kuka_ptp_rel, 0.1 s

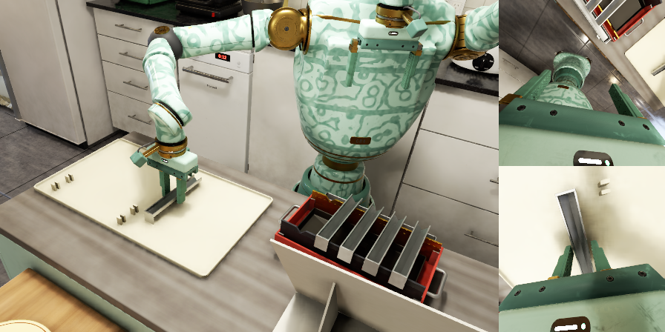R joints 26 83 -29 103 106 -94 -104, 406 -500 27, 3 -3 -100, -51 -86 1, 34. L joints 134 3 -89 98 -90 106 -119, 344 -59 307, 0 0 -100, 0 -100 0, 110. Torso joints 278. Base. Camera 1143 -341 617, -83 2 -56, -1 100 4

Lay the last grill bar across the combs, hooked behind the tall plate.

R: PTP_REL {A1 0.04, A2 -0.13, A3 0.00, A4 -0.15, A5 -0.03, A6 -0.09, A7 -0.31}
R: GRIP(0.4)
